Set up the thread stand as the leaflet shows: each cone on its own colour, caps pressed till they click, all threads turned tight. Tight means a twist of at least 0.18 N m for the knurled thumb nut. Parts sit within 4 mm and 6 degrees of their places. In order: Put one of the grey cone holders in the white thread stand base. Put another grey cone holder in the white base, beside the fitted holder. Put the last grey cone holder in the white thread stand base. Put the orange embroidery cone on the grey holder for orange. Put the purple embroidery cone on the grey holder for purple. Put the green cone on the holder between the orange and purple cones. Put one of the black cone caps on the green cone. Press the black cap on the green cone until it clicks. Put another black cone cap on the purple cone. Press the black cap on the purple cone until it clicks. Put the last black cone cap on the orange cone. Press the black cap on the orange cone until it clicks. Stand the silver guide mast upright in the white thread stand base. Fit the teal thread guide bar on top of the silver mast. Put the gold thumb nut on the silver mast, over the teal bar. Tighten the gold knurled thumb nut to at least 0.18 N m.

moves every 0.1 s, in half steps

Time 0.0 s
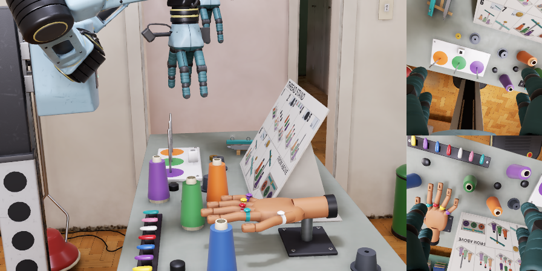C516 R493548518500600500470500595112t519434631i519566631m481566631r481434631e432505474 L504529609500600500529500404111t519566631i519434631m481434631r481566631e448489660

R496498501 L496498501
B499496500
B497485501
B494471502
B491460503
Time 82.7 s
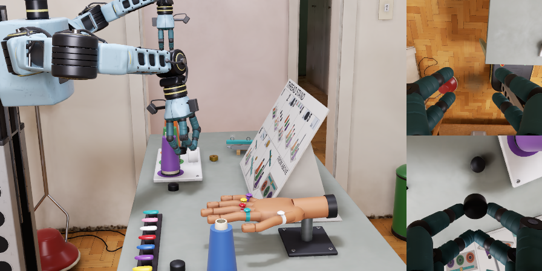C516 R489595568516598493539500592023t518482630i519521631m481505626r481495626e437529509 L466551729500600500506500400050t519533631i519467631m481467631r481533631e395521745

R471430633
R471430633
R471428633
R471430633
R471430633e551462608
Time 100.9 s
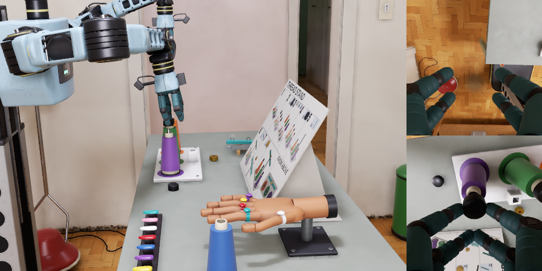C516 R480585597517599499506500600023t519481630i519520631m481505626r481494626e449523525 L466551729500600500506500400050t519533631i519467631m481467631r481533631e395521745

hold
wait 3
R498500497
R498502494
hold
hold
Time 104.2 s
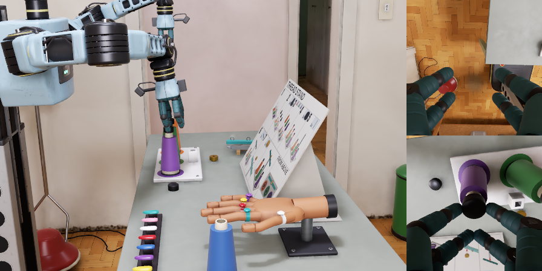C516 R480589597516599499506500600027t519478631i519522631m481507627r481492627e449525524 L466551729500600500506500400050t519533631i519467631m481467631r481533631e395521745

R496482498t500494500i500505500m500513502r500489502
R496478498t500494500m500515504r500487504
R496476498t500499500i500501499m500514503r500487503
R497482500m500509502r500491502
Rm500505501r500494501
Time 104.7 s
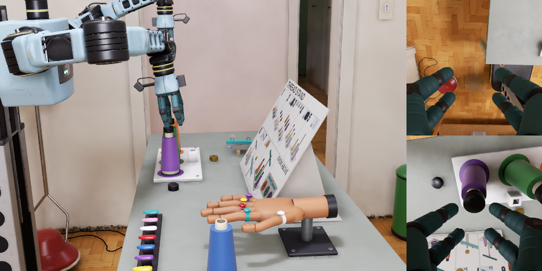C516 R479586597516599499506500600036t519474631i519526631m481522630r481478630e449524524 L466551729500600500506500400050t519533631i519467631m481467631r481533631e395521745

Rm500503501r500497501
Rr500498501
hold
hold
Rt500511500i500489500m500489500r500511500
Rm500488500r500512500
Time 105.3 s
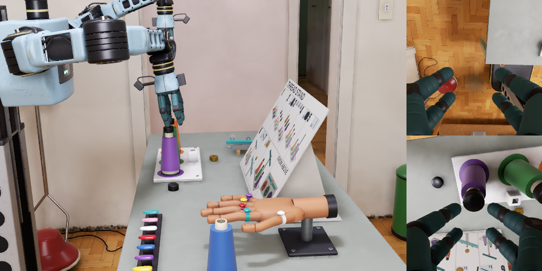C516 R479585597516599499506500600026t519480631i519521631m481521631r481479631e449524524 L466551729500600500506500400050t519533631i519467631m481467631r481533631e395521745

Rt500512500i500489500m500488500r500512500
Rt500505500i500496500m500495500r500505500
Rt500504500i500496500m500496500r500504500
Rt500502499i500497499m500496499r500504499
Rt500509496i500487495m500486494r500514494
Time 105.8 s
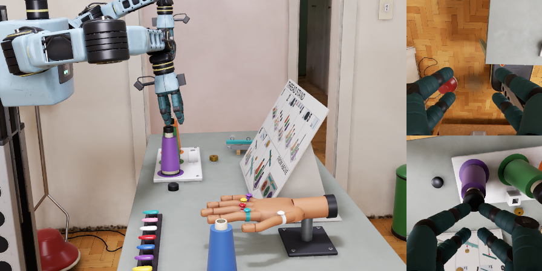C516 R479585597516599499506500600007t519489630i519512630m481511631r481489631e449524524 L466551729500600500506500400050t519533631i519467631m481467631r481533631e395521745

Rt500502499i500497499m500496498r500504498
R498502497t500507497i500490496m500490495r500510495
R498510497t500498502i500502502m500500501r500499501
R498516497t500503499i500494498m500493497r500507497
R499522498t500498501i500501501m500500501r500501501
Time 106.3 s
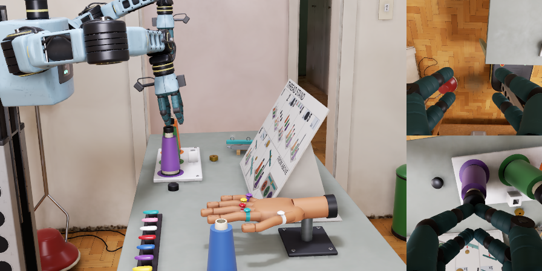C516 R479586597516599499506500600000t519492629i519507629m481506629r481493629e449524524 L466551729500600500506500400050t519533631i519467631m481467631r481533631e395521745

R499522498t500496502i500504502m500505502r500496502
Rt500495502i500505503
Ri500506503
Rt500495503i500507504
Rt500495503i500508504
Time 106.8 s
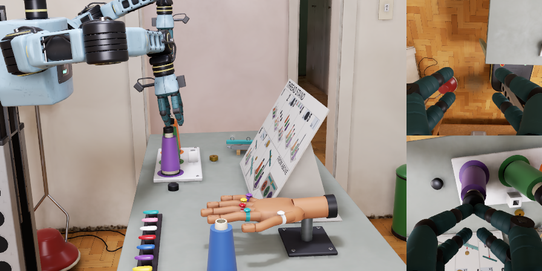C516 R479586597515599499506500600000t518491629i519507629m481511631r481489631e449525524 L466551729500600500506500400050t519533631i519467631m481467631r481533631e395521745

Rt500497502i500502502m500496499r500504499
R500520497t500502500i500496499m500491497r500509497
R500514497t500499500i500499499m500494497r500506497
R499504496t500491501i500508501m500506500r500493500
R502490482500504497500t500482502i500519502m500519501r500481501
R503474459500512497500t500479503i500523503m500522502r500478502
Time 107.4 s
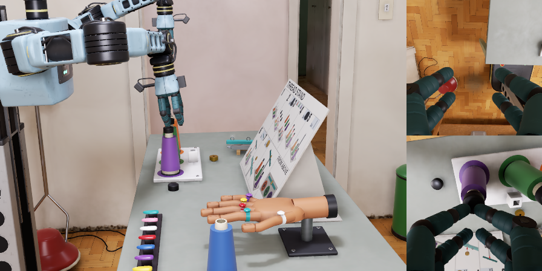C516 R479587597515599499506500600004t518488629i519508628m481509630r481490630e449525524 L466551730500600500506500400050t519533631i519467631m481467631r481533631e395521745

R504468426500522497500t500486501i500522502m500517501
R505476396500532497500t500494500i500511501
R507502381499538498500i500504500r500496500e437508424
R510532378500544500500e439516433
R510566395500546500500e450524450
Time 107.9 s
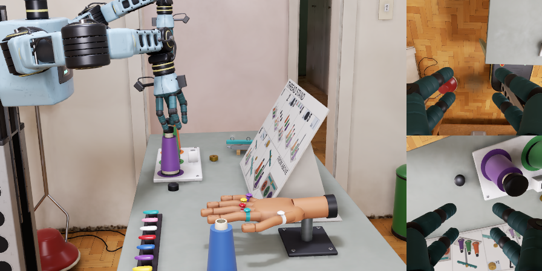C516 R481584579516599497525499597043t518471631i519530631m481529631r481471631e439525512 L466551729500600500506500400050t519533631i519467631m481467631r481533631e395521745

R508596424499546498500
R502614454499542498500
R500618478499538498500
R498604490499528498500
R498580497499518498500
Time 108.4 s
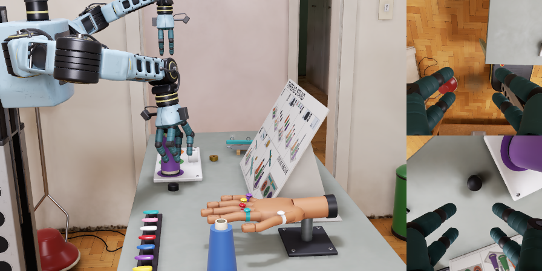C516 R482604569515599492551500586043t518471631i519530631m481529631r481470631e437532509 L466551729500600500506500400050t519533631i519467631m481467631r481533631e395521745

R496550498
R496526501
R497512500
R497504500
hold
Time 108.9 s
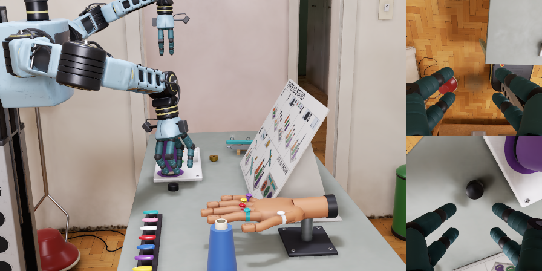C516 R482611569515598491554500584043t518471631i519530631m481529631r481470631e438535510 L466551729500600500506500400050t519533631i519467631m481467631r481533631e395521745

hold
R499510498
R500526500500502500500
R500548500
R500566500e513522515
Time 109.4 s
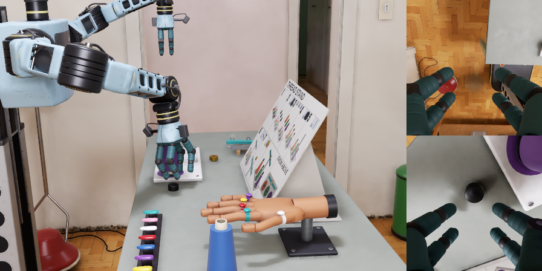C516 R482615569515599491555500584043t518471631i519530631m481529631r481470631e439536511 L466551729500600500506500400050t519533631i519467631m481467631r481533631e395521745

R498564501e514520517
R499552498
R497532500
hold
R497506500
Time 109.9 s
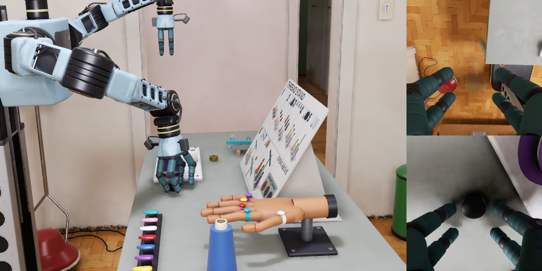C516 R482623569514599491555500584043t518471631i519530631m481529631r481470631e440539513 L466551729500600500506500400050t519533631i519467631m481467631r481533631e395521745

hold
hold
hold
Rt500506500i500494500m500494500r500506500
Rt500512500i500488500m500488500r500512500
Rt500512500i500488500m500488500r500512500
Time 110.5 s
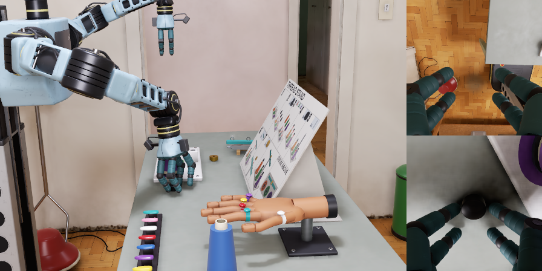C516 R482624569515598491555500584034t518476631i519526631m481525631r481475631e440539513 L466551729500600500506500400050t519533631i519467631m481467631r481533631e395521745

Rt500511500i500488500m500488500r500512500
R499500498t500500499i500501500m500495500r500506500
Rt500502499i500498499
Rt500511496i500484494m500489495r500512495
Rt500520493i500471488m500476488r500523488
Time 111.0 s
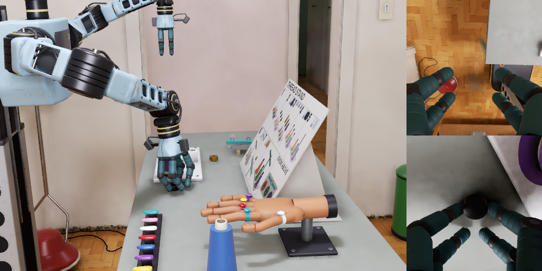C516 R482624569515599491555500584025t518481631i519522631m481511629r481490630e440539513 L466551729500600500506500400050t519533631i519467631m481467631r481533631e395521745

R499498498t500525488i500463481m500470481r500530481
R499488498t500524489m500478486r500522486
R499470498i500462481m500479487
R499438498i500463481
R497408500
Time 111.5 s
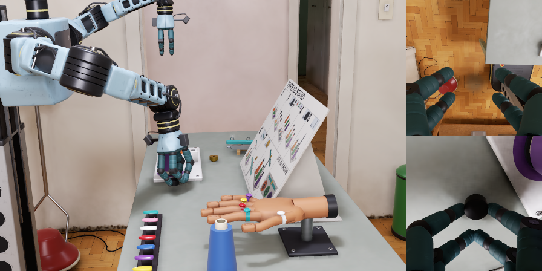C516 R483620569515598491555500584023t518483630i519522631m481505627r481495627e440538512 L466551729500600500506500400050t519533631i519467631m481467631r481533631e395521745

R497382500
R498364501e486450488
R499356508e493448493
R496356522e503444508
R494370551
